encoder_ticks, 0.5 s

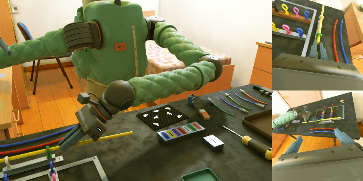R joints 116 136 -81 134 -65 61 -11, 339 -652 1037, 86 26 -44, 23 -97 -12, 110. L joints 81 -8 -84 78 -84 42 -20, 662 -532 846, -11 -81 -58, -99 14 0, 8. Torso joints 466. Camera 1208 -663 1260, -75 51 -42, 56 83 1
3368,3599,1129,3568,1311,2747,1918,110,2966,1961,1094,2931,1092,2527,1815,8,466

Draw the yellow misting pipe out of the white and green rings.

3368,3598,1131,3568,1311,2747,1920,110,2970,2017,1090,2989,1101,2524,1817,0,465
